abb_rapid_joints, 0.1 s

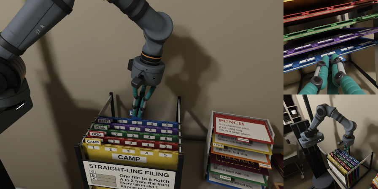R joints -9 -21 40 91 -12 70 -114, 506 228 295, -22 1 -97, -85 -49 19, 7. Torso joints 878. Camera 611 -329 674, -14 87 -47, 99 15 -2
MoveAbsJ [-8.6,-21.1,40.3,91.3,-11.6,70.1,-113.8], vmax, fine, tool0;
g_MoveTo 7.4;
Set_torso [878.0];

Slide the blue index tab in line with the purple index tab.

MoveAbsJ [-8.5,-24.6,33.4,101.6,-9.3,65.9,-110.0], vmax, fine, tool0;
g_MoveTo 0.0;
